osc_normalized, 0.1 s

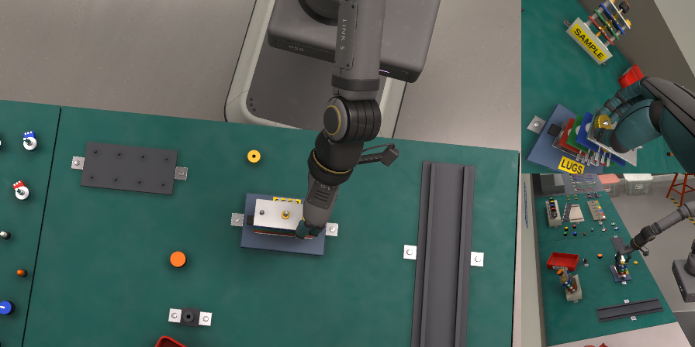R 497 64 112, 2 -11 -99, 100 -7 3, 15, tips 10 30 103, 18 56 105, 3 57 105. Base. Camera 702 50 1344, -20 -6 -98, -27 96 -1

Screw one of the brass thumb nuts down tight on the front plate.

[-0.003, 0.000, 0.000, 0.003, -0.009, -0.191, 1.00, 0.000, 0.000, 0.000, 0.000, 0.000, 0.000, 0.000, 0.000, 0.000, 0.000, 0.000, 0.000]
